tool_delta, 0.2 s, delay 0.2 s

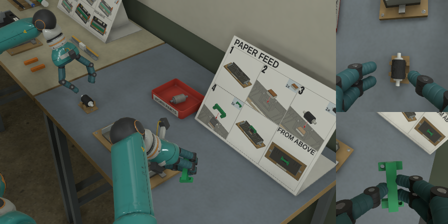R 47 804 763, 55 77 33, 82 -45 -34, 7, tips 0 -12 144, 12 12 145, -12 12 146. L -278 864 1198, 43 88 -19, -75 24 -62, 44, tips 0 31 145, 12 -30 147, -12 -30 147. Base. Camera 957, 0 63 77, 100 -1 0

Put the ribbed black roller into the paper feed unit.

R500500500500500500493t500525486i500475487m500476488 L499502510497487500492t500495499i500504499m500505499
